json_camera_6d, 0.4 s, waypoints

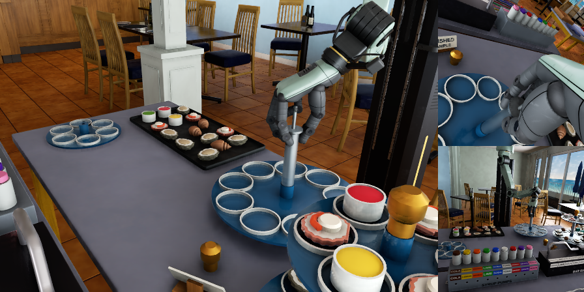R 160 -19 794, -2 91 41, -100 -4 2, 13, tips 14 38 147, 30 66 149, 0 74 151, -14 52 67. Base. Camera 517, 1 -90 -43
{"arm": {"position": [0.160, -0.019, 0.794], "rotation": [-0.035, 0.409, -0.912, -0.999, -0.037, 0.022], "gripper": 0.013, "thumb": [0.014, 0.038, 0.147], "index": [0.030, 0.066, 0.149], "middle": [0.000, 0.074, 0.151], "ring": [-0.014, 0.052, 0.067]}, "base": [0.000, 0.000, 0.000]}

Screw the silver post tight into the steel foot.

{"arm": {"position": [0.164, -0.022, 0.799], "rotation": [-0.507, 0.357, -0.785, -0.862, -0.228, 0.453], "gripper": 0.000, "thumb": [0.022, 0.069, 0.135], "index": [0.027, 0.049, 0.141], "middle": [0.007, 0.050, 0.138], "ring": [-0.014, 0.051, 0.068]}, "base": [0.000, 0.000, 0.000]}
